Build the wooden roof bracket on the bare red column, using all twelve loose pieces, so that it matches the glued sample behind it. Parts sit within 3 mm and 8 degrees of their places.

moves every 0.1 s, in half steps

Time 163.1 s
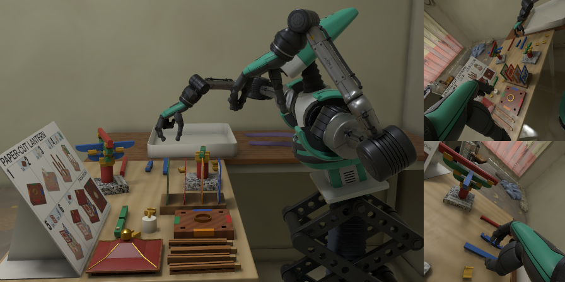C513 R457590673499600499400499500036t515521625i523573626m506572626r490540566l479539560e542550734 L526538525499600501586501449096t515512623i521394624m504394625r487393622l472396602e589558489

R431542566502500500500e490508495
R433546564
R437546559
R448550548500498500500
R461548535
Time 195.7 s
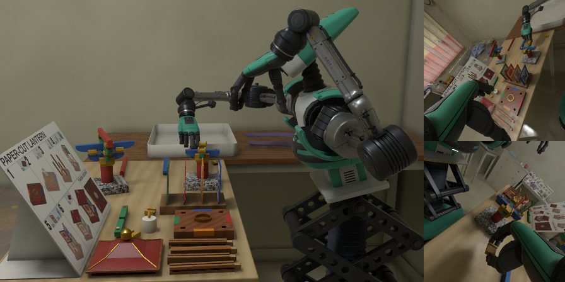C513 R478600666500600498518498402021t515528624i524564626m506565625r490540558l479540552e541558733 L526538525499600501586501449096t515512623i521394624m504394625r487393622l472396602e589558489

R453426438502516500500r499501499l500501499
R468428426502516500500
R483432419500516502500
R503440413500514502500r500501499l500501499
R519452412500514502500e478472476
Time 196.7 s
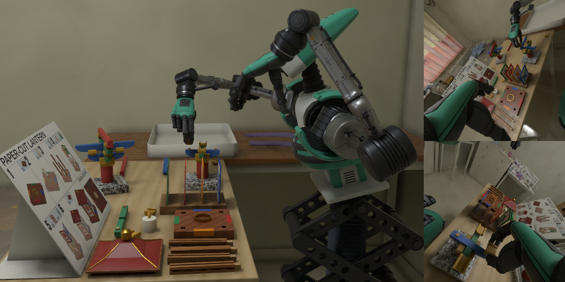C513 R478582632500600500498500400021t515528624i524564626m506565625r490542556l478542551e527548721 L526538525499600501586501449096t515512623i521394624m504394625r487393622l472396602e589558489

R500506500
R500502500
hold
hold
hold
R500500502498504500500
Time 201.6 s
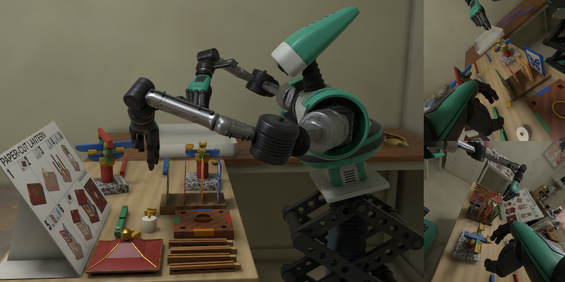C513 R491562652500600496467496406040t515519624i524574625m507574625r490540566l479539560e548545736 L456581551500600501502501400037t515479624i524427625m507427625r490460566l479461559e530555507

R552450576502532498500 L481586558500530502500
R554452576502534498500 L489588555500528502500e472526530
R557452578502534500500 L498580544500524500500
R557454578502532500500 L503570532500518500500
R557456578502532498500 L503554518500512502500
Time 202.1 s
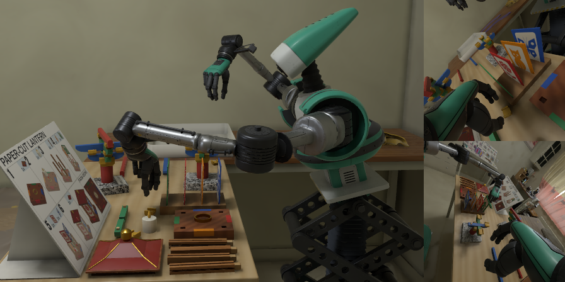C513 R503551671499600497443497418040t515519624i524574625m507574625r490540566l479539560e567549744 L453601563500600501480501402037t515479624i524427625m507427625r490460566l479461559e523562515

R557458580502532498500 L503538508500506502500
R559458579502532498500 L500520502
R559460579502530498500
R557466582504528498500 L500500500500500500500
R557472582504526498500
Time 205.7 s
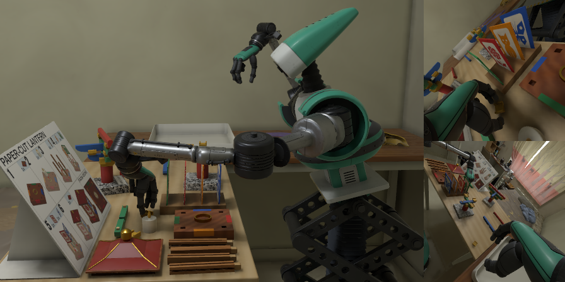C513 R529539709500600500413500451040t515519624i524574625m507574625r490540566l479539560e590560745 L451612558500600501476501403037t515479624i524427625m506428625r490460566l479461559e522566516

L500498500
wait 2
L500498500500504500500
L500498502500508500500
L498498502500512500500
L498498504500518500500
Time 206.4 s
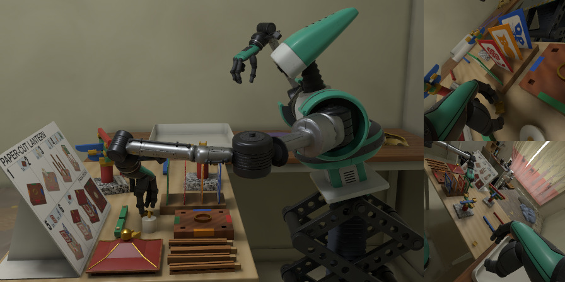C513 R529539708500600500413500451040t515519624i524574625m507574625r490540566l479539560e590560745 L451612558500600501472501404037t515479624i524427625m506428625r490460566l479461559e520566518

L498496504502520500500
L498496504502522500500
L500500502500520500500
L500504502500514500500
L500510502500508500500
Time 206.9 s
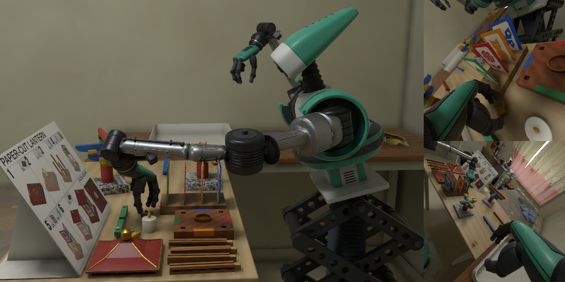C513 R529539709500600500413500451040t515519624i524574625m507574625r490540566l479539560e590560745 L450612559500600502455502411037t515479624i524427625m506428625r490460566l479461559e517566524

L500514500
L498510494
L495504488
L493500487
L493498487
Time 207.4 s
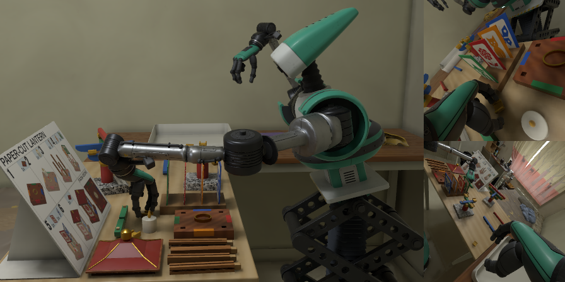C513 R529539708500600500413500451040t515519624i524574625m507574625r490540566l479539560e590560745 L449614557500600502454502411037t515479624i524427625m506428625r490460566l479461559e516566525

L493498487
L493500489
L498496494
L502492502
L504490506
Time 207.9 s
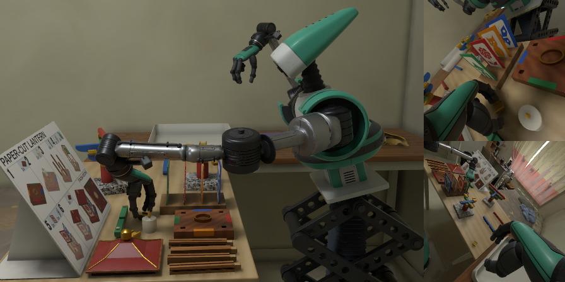C513 R529539708500600500413500451040t515519624i524574625m507574625r490540566l479539560e590560745 L448614555500600502454502411037t515479624i524427625m506428625r490460566l479461559e515566526

L505492508
hold
L500498502
hold
hold
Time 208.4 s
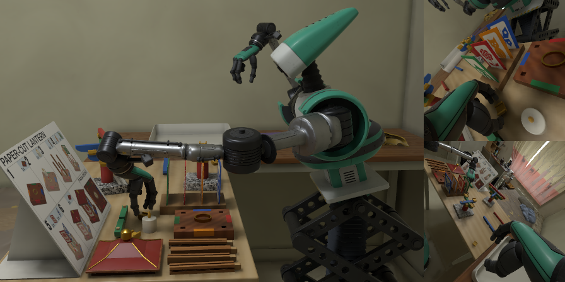C513 R529539709500600500413500451040t515519624i524574625m507574625r490540566l479539560e590560745 L449613556500600502454502411037t515479624i524427625m506428625r490460566l479461559e515565526

L504506504498498502500
L507514507498496502500e509500485
L504520506500496500500
L500518502
L500514502
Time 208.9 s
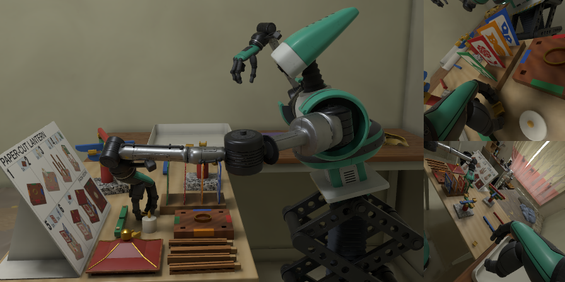C513 R529539708500600500413500451040t515519624i524574625m507574625r490540566l479539560e591560745 L449617557500600501456501410037t515479624i524427625m506428625r490460566l479461559e516566524

hold
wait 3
Lt500498500i500502500m501502500
Lt500496500i500504500m501504500
Lt500496500i500504500m500504500
Lt500496500i500504500m500504500
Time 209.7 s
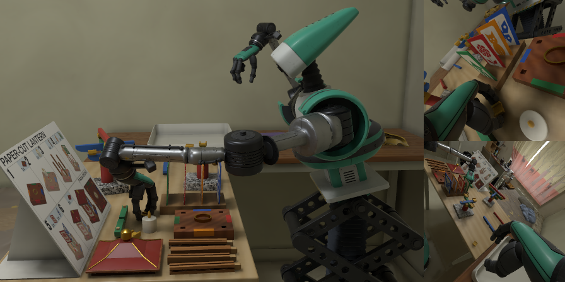C513 R529539709500600500413500451040t515519624i524574625m507574625r490540566l479539560e591560745 L449617558500600501456501410031t515476624i524430625m507431625r490460566l479461559e516566525

Lt500497500i500504500m500504500
Lt500497500i500504500m500504500
Lt500497500i500504500m500504500
Lt500499500i500505500m500505500
Li500501500m499500500
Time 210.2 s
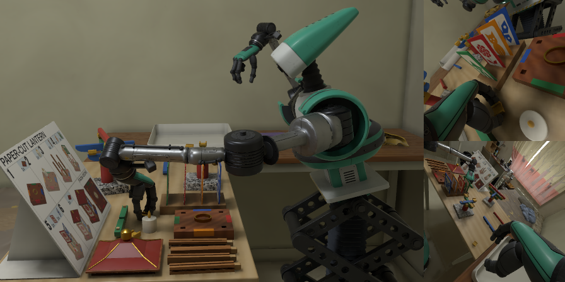C513 R529539709500600500413500451040t515519624i524574625m507574625r490540566l479539560e591560745 L449617558500600501456501410024t515474624i524435625m506435625r490460566l479461559e516566525

Lt500494499i500502499m500502499r500500499
Lt501487497i499503499m500503498r500500497l500500498
Lt501485496i499506498m500506497l501500497
Lr500500497
Lt501487497i499508498m499508498r500500497l501499497
hold
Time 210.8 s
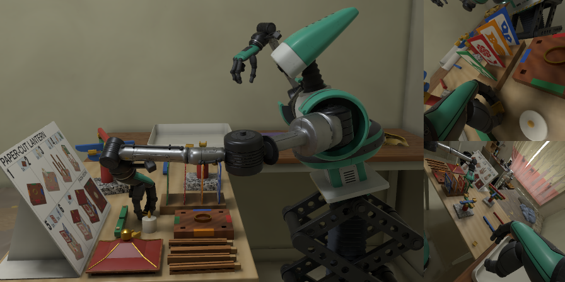C513 R529539709500600500413500451040t515519624i524574625m507574625r490540566l479539560e591560745 L449617558500600501456501410021t515472624i523435625m506436625r490460562l480461556e516566525

Lm500507498r500500497l500500498
Lt501486496i499507498r500500497l500500498
L500498500
L500486500r499499497l500499498
L500468502500498500500
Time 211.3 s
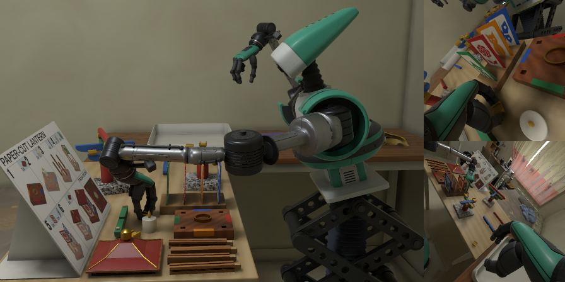C513 R529539708500600500413500451040t515519624i524574625m507574625r490540566l479539560e591560745 L449616558500600501456501410021t515472624i523436625m507436625r491460559l479460553e516566525

L497448508500496500500
L493434517500496500500r500499499l500499499
L487424535500494500500
L484420553500490500500
L490424569500490500500r500499499l500499499e486464525
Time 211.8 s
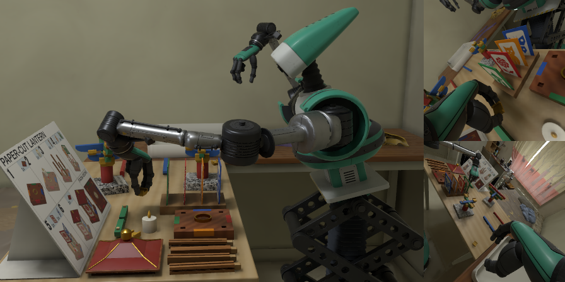C513 R529539708500600500413500451040t515519624i524574625m507574625r490540566l479539560e591560745 L447599565500600501461501408021t515472624i523436625m507436625r490458557l478459552e514560528

L496432579500490500500
L507440586500488500500
L517448589500488500500
L530456590500488500500
L537462589500486500500e504486496
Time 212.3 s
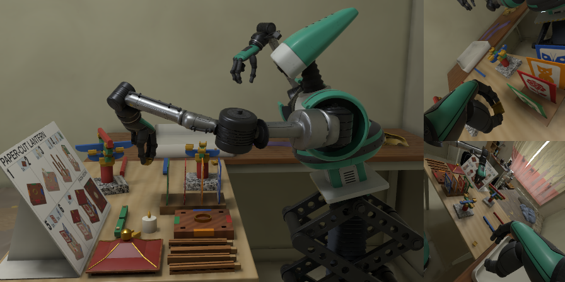C513 R529539709500600500413500451040t515519624i524574625m507574625r490540566l479539560e590560745 L449584587500600500470500404021t515472624i523436625m507436625r490458556l478458551e512554532

L547466586502486500500
L557472584502488500500
L565480581502488500500
L569484577502486500500
L574486572502486500500e507488487
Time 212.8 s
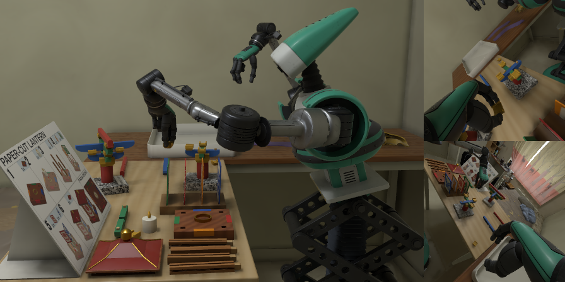C513 R529539709500600500413500451040t515519624i524574625m507574625r490540566l479539560e590560745 L464577610500600500482500402021t515472624i523436625m507436625r490458556l478458551e513552530

L578488568500488500500
L584494563500490500500
L585500561502490500500
L587504557502490500500e502490498
L585508551502490498500e502484500
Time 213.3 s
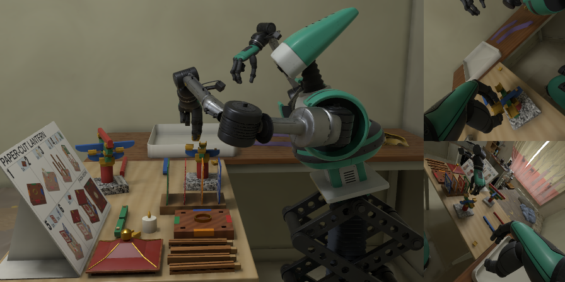C513 R529539709500600500413500451040t515519624i524574625m507574625r490540566l479539560e590560745 L486576627499600500493500400021t515472624i523436625m507436625r490458556l478458551e514549529

L576514542500492498500
L561520531500494500500
L538524517
L515524507
L504516502
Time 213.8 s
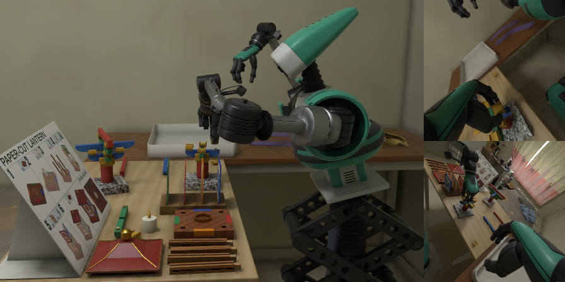C513 R529539709500600500413500451040t515519624i524574625m507574625r490540566l479539560e590560745 L499581634500600500497500400021t515472624i523436625m507436625r490458556l478458551e514548529

L500506500
hold
L500500500
hold
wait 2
L502500498502500500500
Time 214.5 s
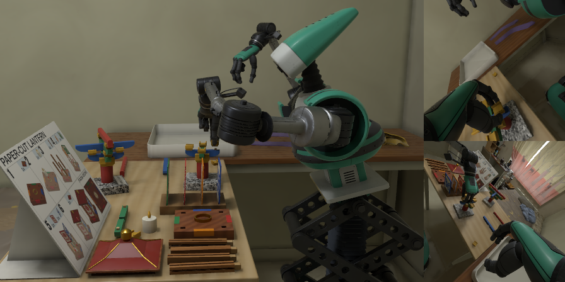C513 R529539709500600500413500451040t515519624i524574625m507574625r490540566l479539560e590560745 L499582634500600500497500400021t515472624i523436625m507436625r490458556l478458551e514549529

L504502498504500500500
L504504496506502501500
L504504496506502501500
L502506498506502500500
L502508500
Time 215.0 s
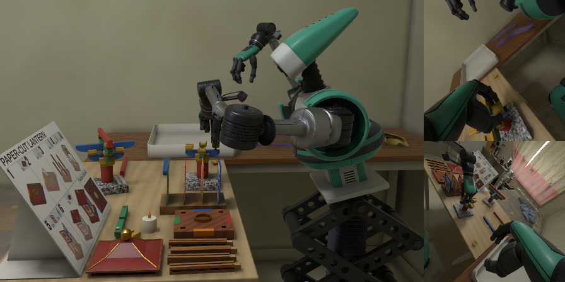C513 R529539708500600500413500451040t515519624i524574625m507574625r490540566l479539560e590560745 L500583634499600505496505400021t515472624i523436625m507436625r490458556l478458551e515551527

L500510500
L500510500
L500508500
hold
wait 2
Lt500492498i500504499m500504498
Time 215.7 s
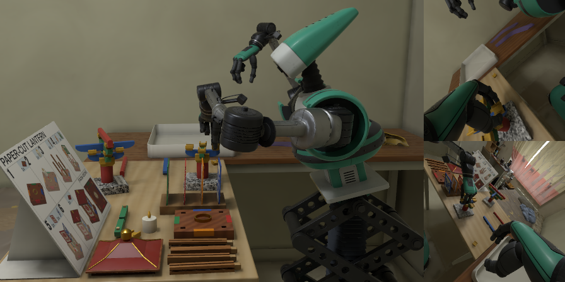C513 R529539709500600500413500451040t515519624i524574625m507574625r490540566l479539560e590560745 L500585634500600506496506400021t515472624i523436625m507436625r490458556l478458551e515552526

L500498500t500499500i500501500m500501500
Lt500501500i500499500m500499500
L500500500t500501500i500498500m500498500
Lt500501500i500497500m500498500
Lt500502500i500497500m500497500
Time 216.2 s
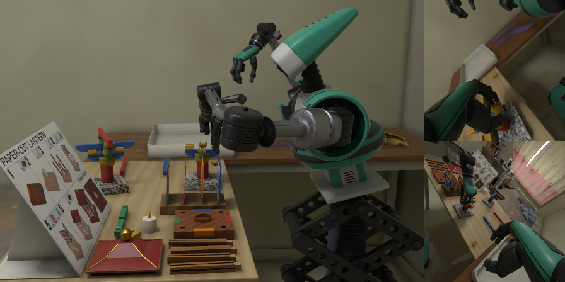C513 R529539709500600500413500451040t515519624i524574625m507574625r490540566l479539560e590560745 L499585634500600506496506400026t515475624i524434625m507434625r490458556l478458551e515552526

Lt500507500i500493500m500492500r500501502l500501502
Lt500506500i500493500m500492500r500501504l500501503
Ll501502506
L502496500r500501506l500501504
L502486500l500500503
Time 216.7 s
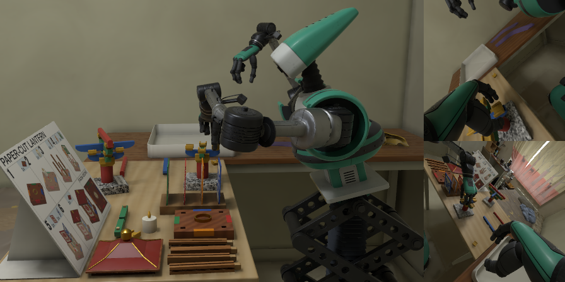C513 R529539709500600500413500451040t515519624i524574625m507574625r490540566l479539560e590560745 L500585634500600506496506400039t515480624i524426625m507426625r490459560l478460555e515552526

L498472498r500501505l500500502
L487458489500494500500r500500502e506476496
L472450476500488500500r500500502
L446458452498478500500l500500501
L426474434498470500500
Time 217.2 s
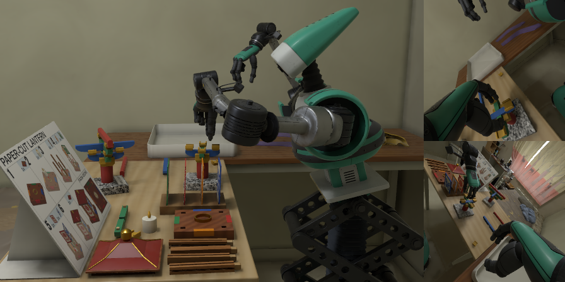C513 R529539709500600500413500451040t515519624i524574625m507574625r490540566l479539560e591560745 L495576630499600506502506400040t515481624i524426625m507426626r490460565l478460558e517548524

L415484421500462500500
L417492417498458500500
L419496414498454500500l501501501e531490461
L421500412498452498500
L422504408498450498500
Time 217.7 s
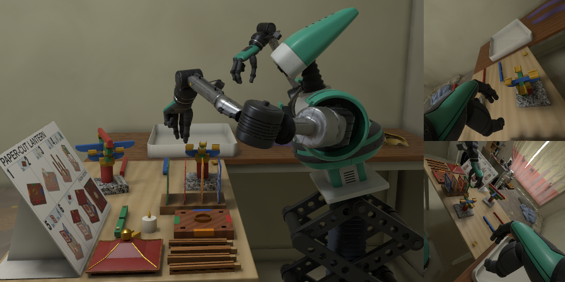C513 R529539709500600500413500451040t515519624i524574625m507574625r490540566l479539560e590560745 L472573606498600504542504410040t515481624i524426625m507425626r490460566l479461559e525547513

L426508408498448500500
L428510406498446500500
L432514403498446500500e524496478
Re494500502 L436520403498446498500
L440522401498446500500
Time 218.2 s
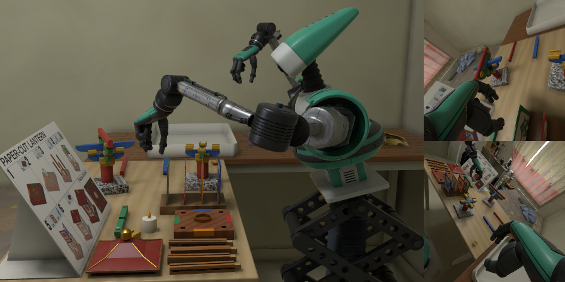C513 R529539708500600500413500451040t515519624i524574625m507574625r490540566l479539560e590560745 L453576580499600502580503440040t515481624i524426625m507425626r490460566l479461559e532547506

L444532400498448500500
L448536400498450500500
L454544399498452498500e513506489
L460552403498454498500
L469564412498458500500
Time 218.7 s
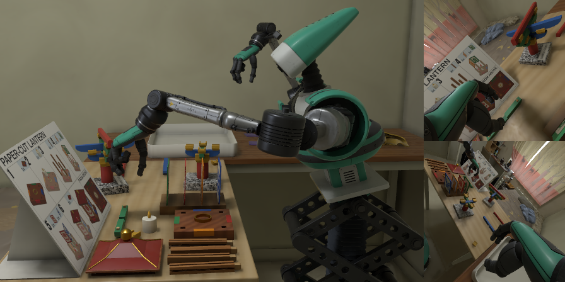C513 R529539708500600500413500451040t515519624i524574625m507574625r490540566l479539560e590560745 L440587554499600501598501482040t515481624i524426625m507425626r490460566l479461559e536550503

L476576426498462500500
L483574445498470500500
L493566466500478500500
L499550486500486500500
L500534496498492500500
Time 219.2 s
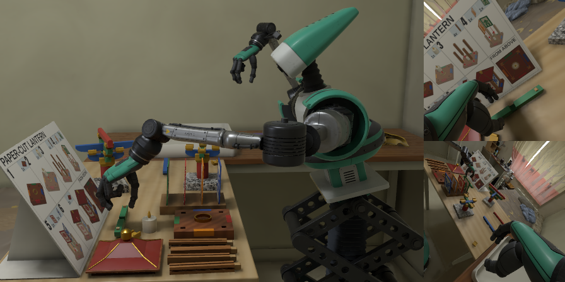C513 R529539708500600500413500451040t515519624i524574625m507574625r490540566l479539560e590560745 L436605540500600501600500507040t515481624i524426625m507425626r490460566l479461559e537556501

L500518500
hold
hold
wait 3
L500498502
hold
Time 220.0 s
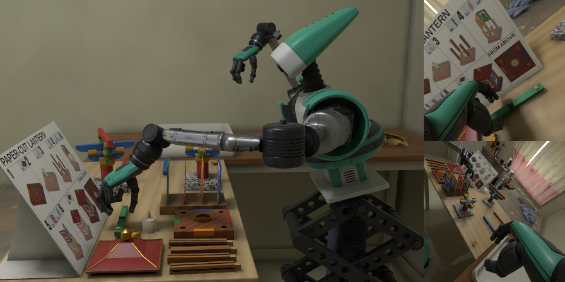C513 R529539708500600500413500451040t515519624i524574625m507574625r490540566l479539560e590560745 L436607541500600500600500508040t515481624i524426625m507425626r490460566l479461559e537556502

hold
hold
L498508500t500495500i500505500m500506500
L496518500502500500500e496498502
L498530500t500495500i500505500
L498534498t500496500i500505500m500506500
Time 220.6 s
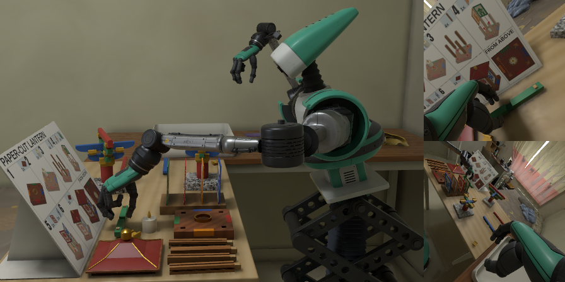C513 R529539709500600500413500451040t515519624i524574625m507574625r490540566l479539560e590560745 L436611541500600501600500508030t515476624i524431625m507431625r490460566l479461559e536556502

L500530498t500496500i500505500m500506500
L502522500t500496500i500505500m500506500
L502510500t500496500i500506500m500506500
Lt500495500i500506500m500506500
Lt500495500i500506500m500506500
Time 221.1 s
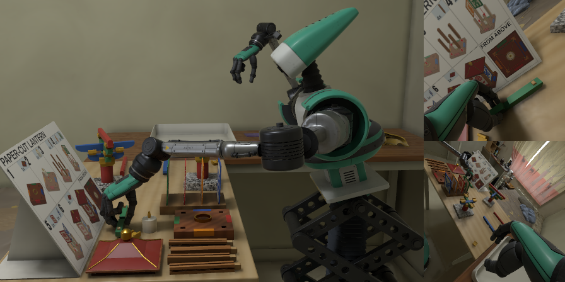C513 R529539709500600500413500451040t515519624i524574625m507574625r490540566l479539560e590560745 L436615541500600501600500508015t515470625i524440626m507441626r490460566l479461559e536558502

L500500500t500495500i500506500m500506500
Lt500500499i500506500m499501500
Lt500493498i499503499m499504498
Lt501485495i499505497m499507496r500500497l500500498
Lt502478493i498507496m500509495
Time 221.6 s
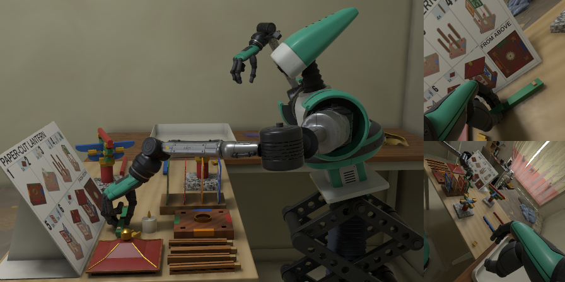C513 R529539709500600500413500451040t515519624i524574625m507574625r490540566l479539560e590560745 L436615541500600501600500508012t515470624i524443626m506443626r490460566l479461559e536558502

Ll501500497
Li498509497m499509496r500500497l501499497
Lt502481494r500501497
hold
Lr500502498
Lr500502498
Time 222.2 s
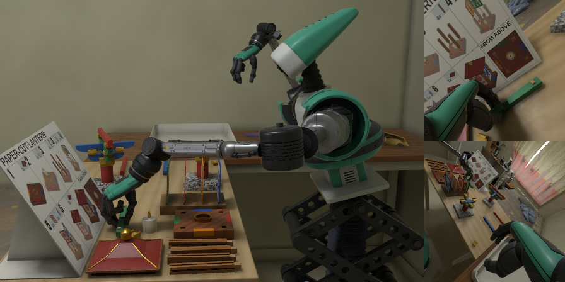C513 R529539709500600500413500451040t515519624i524574625m507574625r490540566l479539560e590560745 L436615541500600501600500508011t515468624i523442625m506443626r491461561l479460555e536558502

hold
hold
hold
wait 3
L500484500
L500468502
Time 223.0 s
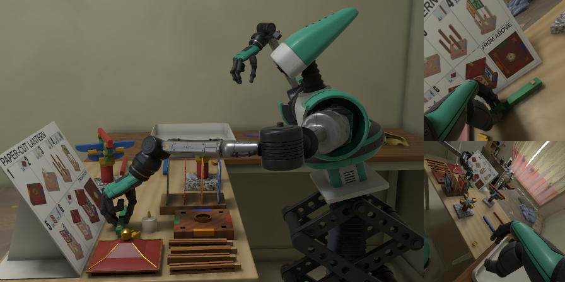C513 R529539708500600500413500451040t515519624i524574625m507574625r490540566l479539560e590560745 L436613541500600501600500508011t515468624i523442626m506443626r491462559l479460555e536558502

L501446510
L502430522500502500500
L505420542
L511420559500502500500e483468515
L518424575500502500500
